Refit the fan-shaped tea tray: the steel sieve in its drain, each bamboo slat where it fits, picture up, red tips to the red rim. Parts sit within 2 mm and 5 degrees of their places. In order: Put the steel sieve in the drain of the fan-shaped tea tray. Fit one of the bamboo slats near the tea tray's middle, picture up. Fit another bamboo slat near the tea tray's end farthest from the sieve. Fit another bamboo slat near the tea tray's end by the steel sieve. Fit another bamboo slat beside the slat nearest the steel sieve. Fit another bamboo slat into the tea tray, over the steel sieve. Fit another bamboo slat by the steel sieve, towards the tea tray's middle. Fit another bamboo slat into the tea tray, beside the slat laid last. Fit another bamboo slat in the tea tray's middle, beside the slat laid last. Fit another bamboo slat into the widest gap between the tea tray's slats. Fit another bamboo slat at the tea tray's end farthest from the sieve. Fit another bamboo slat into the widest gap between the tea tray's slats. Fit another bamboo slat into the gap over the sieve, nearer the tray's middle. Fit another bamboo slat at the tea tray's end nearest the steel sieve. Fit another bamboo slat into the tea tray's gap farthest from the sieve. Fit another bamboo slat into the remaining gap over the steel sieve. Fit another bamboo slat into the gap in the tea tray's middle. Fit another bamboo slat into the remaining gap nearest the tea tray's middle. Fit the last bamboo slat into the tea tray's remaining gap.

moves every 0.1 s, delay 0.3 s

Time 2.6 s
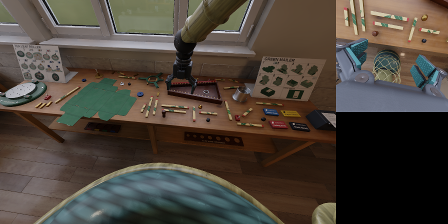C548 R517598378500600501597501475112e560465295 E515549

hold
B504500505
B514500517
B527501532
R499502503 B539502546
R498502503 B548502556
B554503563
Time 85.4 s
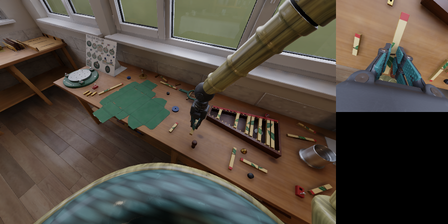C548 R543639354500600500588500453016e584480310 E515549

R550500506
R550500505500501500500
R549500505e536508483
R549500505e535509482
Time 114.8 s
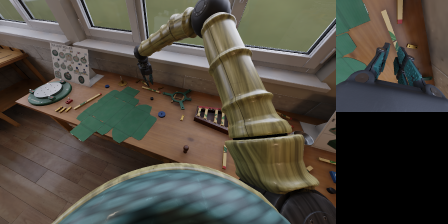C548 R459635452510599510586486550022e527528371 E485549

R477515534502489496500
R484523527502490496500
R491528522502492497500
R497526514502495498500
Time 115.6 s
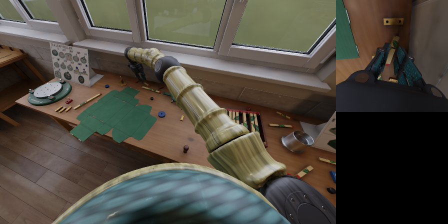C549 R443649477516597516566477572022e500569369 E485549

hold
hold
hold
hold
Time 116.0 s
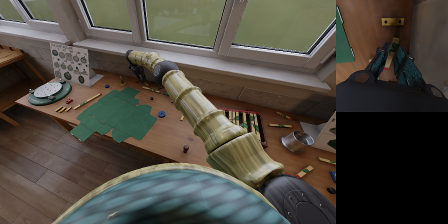C548 R444652478516597517565476572022e499572370 E485549

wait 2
R502504500500501501500
R503508500500502501500
R503510501
R502509501
R501505501
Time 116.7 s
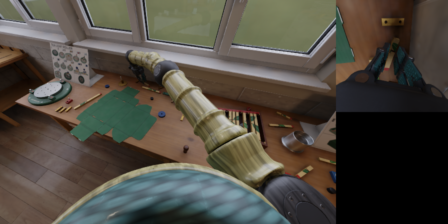C548 R444653478516597517566476571022e500572370 E485549

R501502501
hold
R500500500501500500488
hold
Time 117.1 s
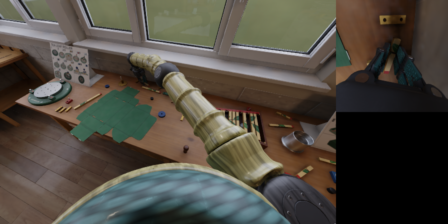C548 R445656478516597517567477571022e500575370 E485549

hold
hold
R499499499
R498491498500500500493
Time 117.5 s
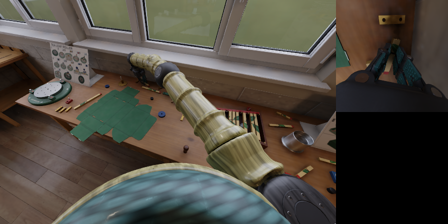C548 R445657478516597518567476570016e500574370 E485549

R498481497
R500470492499500500500
R505466487499498500500e523451505
R514468481498493500500e537444507
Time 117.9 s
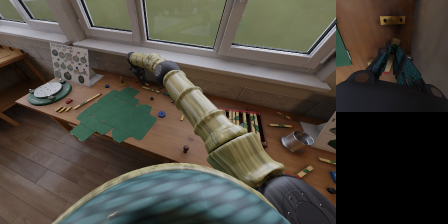C548 R445654478516597518567476570016e501573370 E485549

R522473476497488501500e545441505
R529478472496484501500e550444502
R536483468495482501500e556450500
R541490465495481501500e559457498
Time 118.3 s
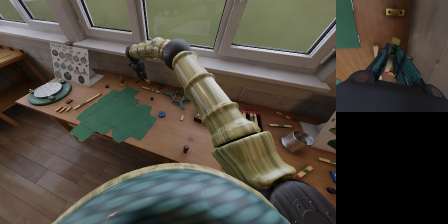C548 R448641471515597518561477575016e511552372 E485549

R544495465496481501500e559464496
R544498466496481500500e558473495
R544499466496480500500e558479494
R544500466497480501500e558482491
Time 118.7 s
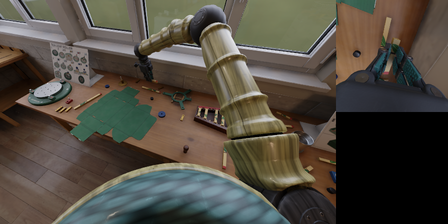C548 R465635457509598517539481590016e534529372 E485549

R545501466497481501500e558486489
R545500466497481501500e557489488
R544500467497480501500e557492486
R544500467498480501500e557495484
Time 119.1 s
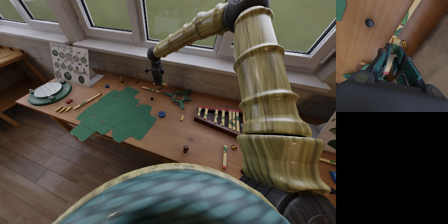C548 R484634442503599516510484598016e560518369 E485549

R545501466499481501500e558498482
R545500466499481501500e558501480
R544500466499480501500e558504477
R544500466499480501500e558507474
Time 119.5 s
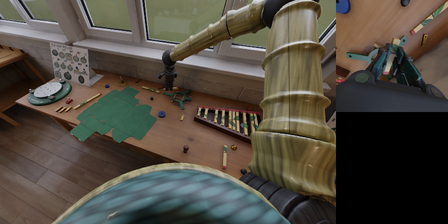C548 R504634428497599514481486597016e585513363 E485549

R544500467499481501500e558510472
R544500467500481501500e558513469
R544501466500481501500e558516465
R545500466500480501500e558520461
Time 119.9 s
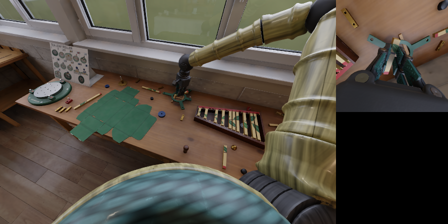C548 R526634412491599512451485586016e618515350 E485549

R545500467501480501500e558525457
R543500468501482501500e556530455
R540500470501483501500e552536454
R537501472501484501500
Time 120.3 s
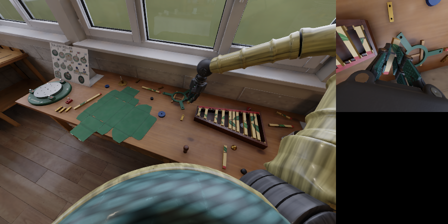C548 R545634397485598510428482567016e644524332 E485549

R533502475501485501500
R529503477501486501500
R523508481501488501500e529561464
R518513485501490500500e521563472
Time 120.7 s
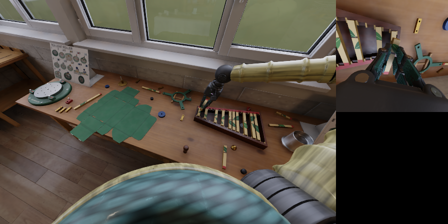C548 R560635386481598509416479549016e661538317 E485549

R511517491501492500500e510537483
R503519496501495500500e502509496
R498511500e499499502
R498504499500499500500
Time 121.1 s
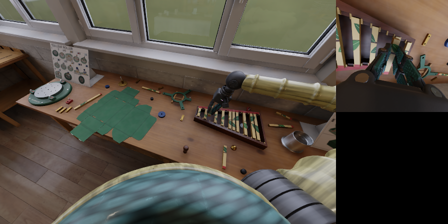C548 R569639378478597508409476534016e674564300 E485549

hold
R500500500500500500500
hold
hold
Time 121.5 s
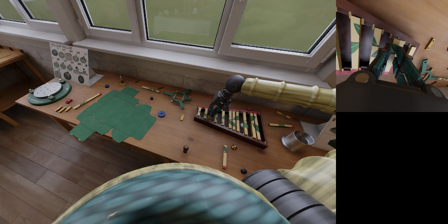C548 R570642378477597507408476530016e675565300 E485549

hold
hold
hold
R498502499
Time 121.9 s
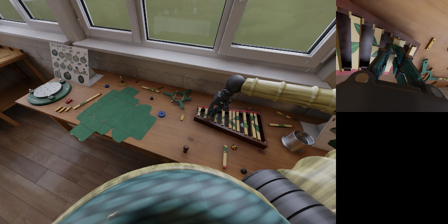C548 R570643378477597507408476530016e675565300 E485549

R497505498501501500500
R497507499
R499506500
R500505500
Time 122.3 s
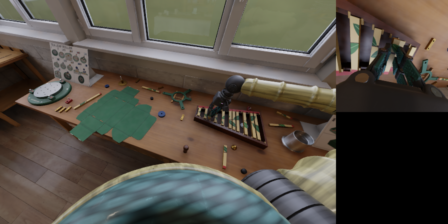C548 R569644378477597508408476531016e675565300 E485549

R500505500
R500503500
hold
hold
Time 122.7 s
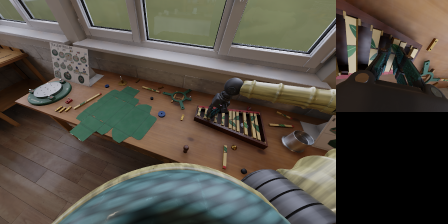C548 R569646378477597508408475531016e675564301 E485549

R500501501
hold
hold
R500500500
R500500500
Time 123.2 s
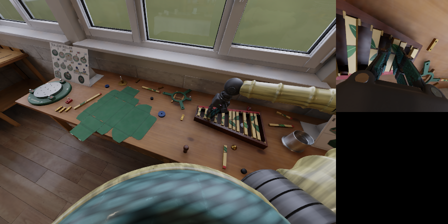C548 R569646378477597508408476531016e674563301 E485549

hold
hold
R499500500500500500510
R499500500500500500505
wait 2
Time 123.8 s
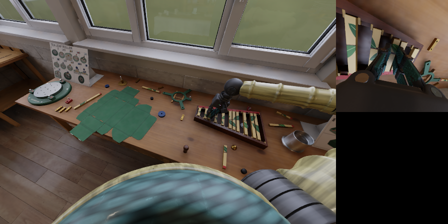C548 R569647378477597508408476531016e674564301 E485549

hold
hold
R500496499
R502490499500500499500
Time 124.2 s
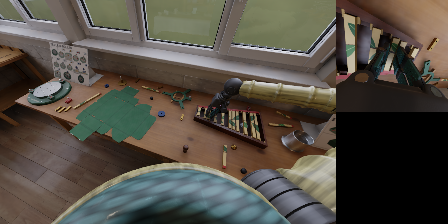C548 R569647378477597508408476531021e674563301 E485549

R504484499498500496500
R504478498497500491500
R502476499496500488500
R498477500495500487500e479449528
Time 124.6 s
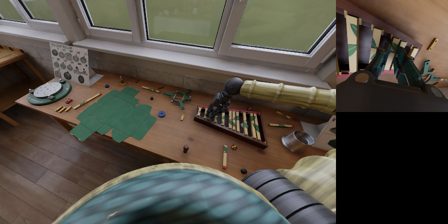C548 R570644378478597508408477531021e674563301 E485549

R496485501496499489500
R496498501497499493500
R498505501498500497500
R499506500
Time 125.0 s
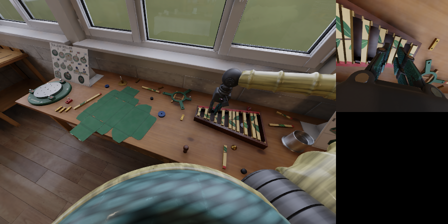C548 R571636378493600503406492532021e669549308 E485549

R500504500
hold
hold
hold
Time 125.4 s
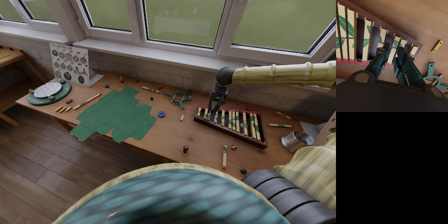C548 R570637378500600500405500531021e664541314 E485549

B500500503
B500500513
B500500528
R498500501 B500500542
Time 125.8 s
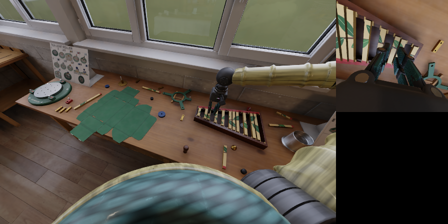C548 R570637378499600500405500531021e664541314 E485549

R497500501 B500500553
B500500562
B500500568
B500500571
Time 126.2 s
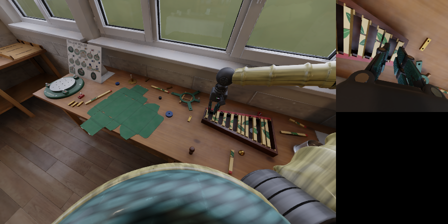C548 R570637378499600500405499531021e666541311 E485549

B500500571
B500500567
R499499499 B500500560
B500500551
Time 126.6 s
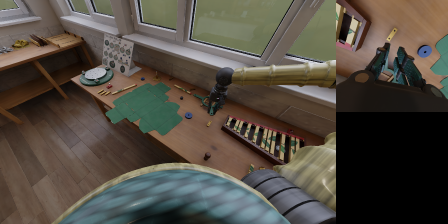C548 R569637378500600500405500531021e666541310 E485549

B500500539
R501500499 B501500525
B501500511
R501500499
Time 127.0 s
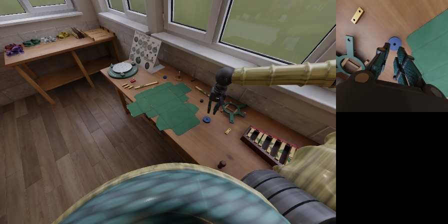C548 R569637378500600500405500531021e665540312 E485549

R501499499
hold
hold
E498500
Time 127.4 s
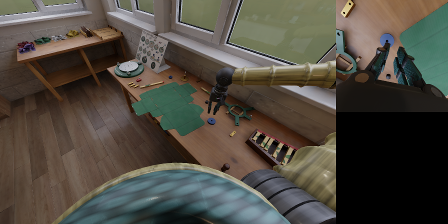C548 R570637378499600500405500531021e664541314 E485549

E483500
E455500
E424500
E403500
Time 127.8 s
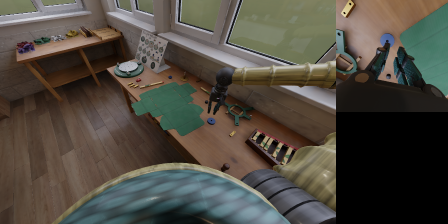C548 R569637379499600500405500531021e663541315 E485549

E403500
E423500
hold
hold
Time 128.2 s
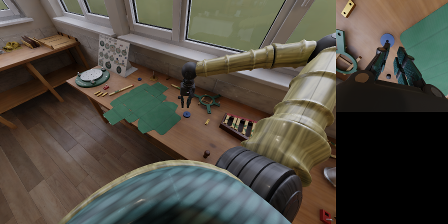C548 R519637392500600500400500499021e629541362 E466549

hold
hold
hold
hold
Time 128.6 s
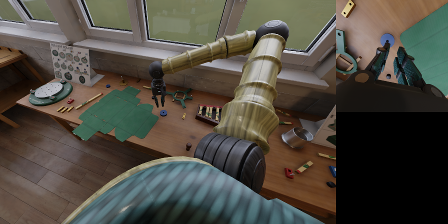C548 R486637392500600500402500479021e600541385 E454549

hold
R498497505500505500497
R497494511500512500500
R494496522500521500500
R492499532500530499500e485489505
R490500541500538499500e480488507
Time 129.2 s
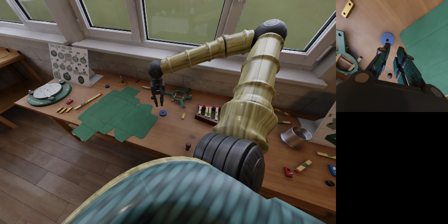C548 R485636394500600499401499487018e598540385 E454549

R488500546501542499500e476487508
R488499547501544499500
R488500548501545500500
R488500548502545500500e471489508
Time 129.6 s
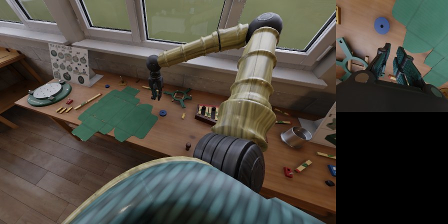C548 R481636409500600499406500533018e592536387 E454549

R489501547502544499500e470491508
R488503546501543499500e467492508
R489505543501541500500e468495508
R490509537502536500500e471499508
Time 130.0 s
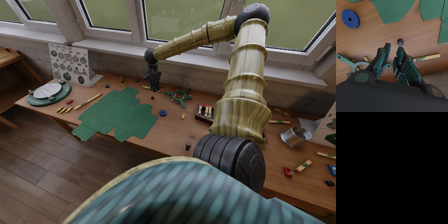C548 R475636433500600499455501590018e576529392 E454549

R493513530502531500500e474502507
R494517523501528500500e477504506
R496519516501524500500e481505506
R497519508501517500500e486505505
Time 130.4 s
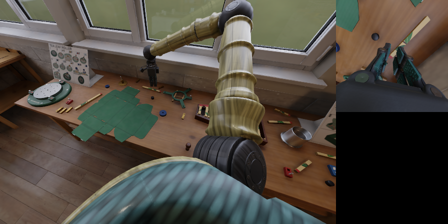C548 R471639448500600499505501600018e565528394 E454549

R500518503501512500500e491504503
R501515500e495505502
R500510499e498505502
R500505499
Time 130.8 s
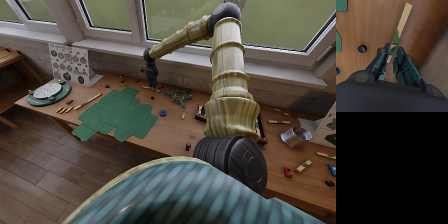C548 R469648455500600499537501593018e556531397 E454549

hold
hold
hold
hold
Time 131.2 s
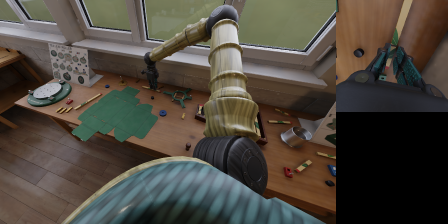C548 R469652455500600500539500592018e555532398 E454549

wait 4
R499499499
hold
R499499499
hold
hold
R498503500
R497507500
R498509499
R499508499
R500506499
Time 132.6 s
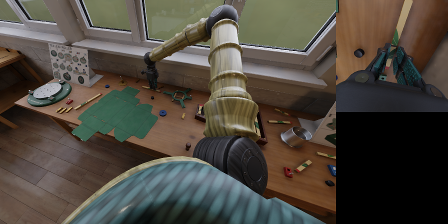C548 R469653455500600500539500592018e553533398 E454549

R500503500
hold
R500499499500501500491
hold
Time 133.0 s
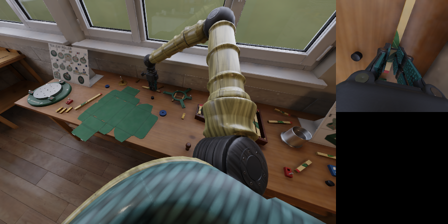C548 R468656455500600500539500592018e552534398 E454549

hold
hold
R500498500
R500491500
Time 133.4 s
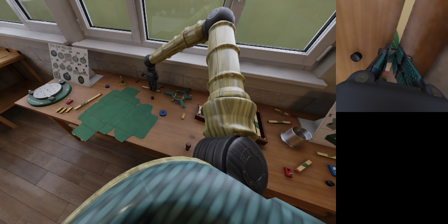C548 R468656455500600500540500592016e552534398 E454549

R500481499
R504471496501503500500e514486493
R511465493501508500500e522483490
R524465486500521500500e531480486
R534470481499534499500e538478482
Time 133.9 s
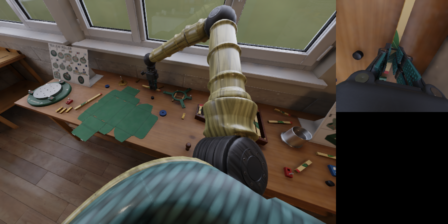C549 R469652455500600500540500592016e554532397 E454549

R541479477499539499500e541481481
R543487476500539499500e541484480
R543493476500538499500e539487479
R543496477499538499500e541495480
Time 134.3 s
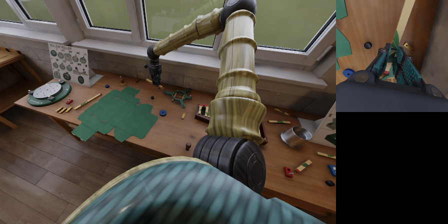C548 R478638449499600501566500575016e567523392 E454549

R543498477499537499500e529483477
R544500476499537499500e509461473
R545498475500539499500e505458471
R546497474500541499500e509464470
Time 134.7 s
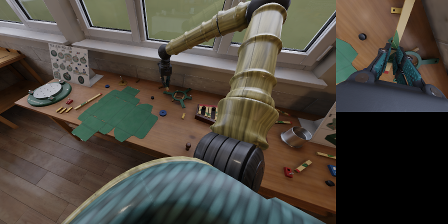C548 R500634438499600500598501519016e589516380 E454549

R546498473500541499500e502464471
R546498474500539498500e484455472
R545499476499539498500e470452474
R546499476499540499500e467457476
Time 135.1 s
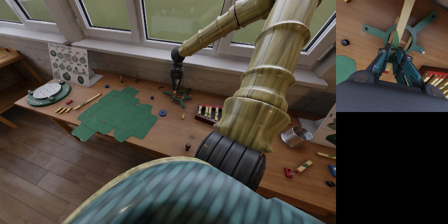C549 R517635429498600500595502468016e591502369 E454549

R548500475500541500500e463462478
R549500475500541499500e455465482
R547498474500541499500e453472487
R546497475500541499500e464480490
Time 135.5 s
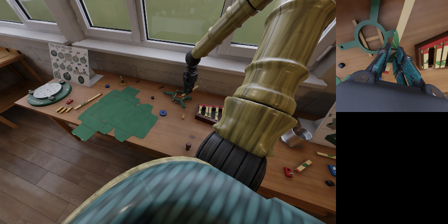C548 R541634417499600500552501415016e579479355 E454549

R547498475500541499500e479487492
R548500475500541499500e488492493
R547500474499541499500e496495493
R547498474499541499500e500496494
